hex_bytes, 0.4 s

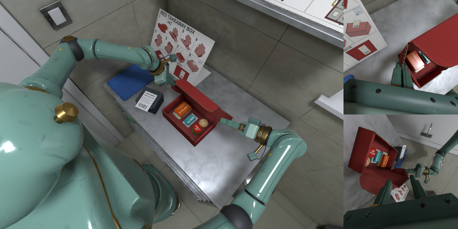R 191 582 264, -74 37 55, -57 -78 -24, 45. L -18 635 502, 50 86 6, -2 8 -100, 2. Base. Camera 1670, -4 89 46, 100 4 0

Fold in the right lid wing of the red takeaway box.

7867B0756A3CB21307966800800800800800800FED800800800
